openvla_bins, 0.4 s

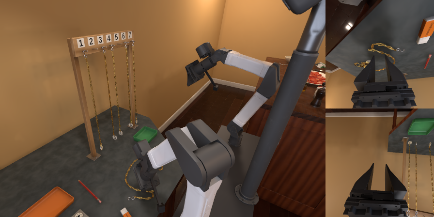R 159 -141 1045, -57 30 77, -64 41 -64, 32. L -62 338 758, -22 57 79, -88 23 -41, 28. Camera 1497, 4 -87 -50

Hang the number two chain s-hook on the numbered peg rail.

128 128 128 128 128 128 108 113 129 125 121 60 85 90
